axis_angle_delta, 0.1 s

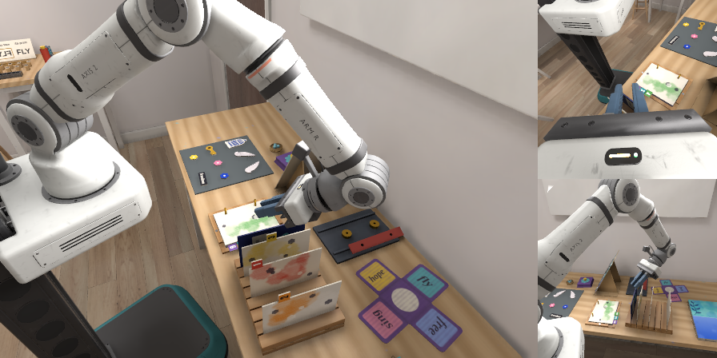R 297 -361 209, -32 75 -57, 94 35 -6, 16. Base. Camera -20 -723 669, 53 58 -62, 73 -69 -2

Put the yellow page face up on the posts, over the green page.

position: 1.9 -1.7 -0.1; rotation: -0.04 -0.18 0.98 13.2
base: 0.0 0.0 0.0
